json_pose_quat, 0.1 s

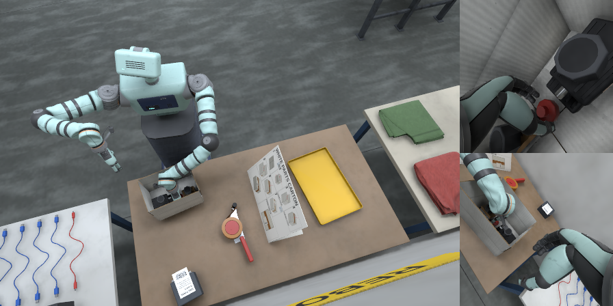R 422 -201 352, -17 -7 -98, 91 37 -18, 50, tips 13 8 104, 18 71 105, 3 71 105. L 529 21 33, -30 6 -95, -92 -26 28, 50, tips 13 -8 105, 17 -72 105, 3 -70 106. Base. Camera 990 270 1480, -43 4 -90, 14 99 -2
{"right": {"position": [0.422, -0.201, 0.352], "rotation": [0.051, -0.558, -0.825, 0.074], "gripper": 0.050, "thumb": [0.013, 0.008, 0.104], "index": [0.018, 0.071, 0.105], "middle": [0.003, 0.071, 0.105]}, "left": {"position": [0.529, 0.021, 0.033], "rotation": [0.070, 0.782, -0.603, -0.141], "gripper": 0.050, "thumb": [0.013, -0.008, 0.105], "index": [0.017, -0.072, 0.105], "middle": [0.003, -0.070, 0.106]}, "base": [0.000, 0.000, 0.000]}

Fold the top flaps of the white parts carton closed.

{"right": {"position": [0.422, -0.202, 0.352], "gripper": 0.051, "index": [0.018, 0.072, 0.105]}, "left": {"position": [0.529, 0.022, 0.051], "rotation": [0.069, 0.782, -0.603, -0.142], "gripper": 0.049, "index": [0.018, -0.071, 0.105]}}
